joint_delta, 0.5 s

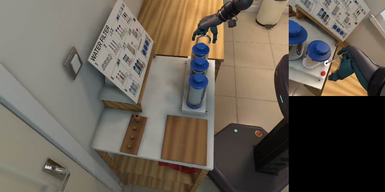R joints 87 43 47 117 6 4 -60, 420 -269 189, 4 -2 -100, 100 -4 4, 57, tips 15 -3 124, 15 96 125, 6 43 70, -10 41 66, -21 40 59. Torso joints 802. Base. Camera 484 546 868, 19 -54 -82, -98 -20 -9

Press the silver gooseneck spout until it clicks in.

R507484506488498545502502t500499500i500500500m500505519r500500500l500500500 B500500500
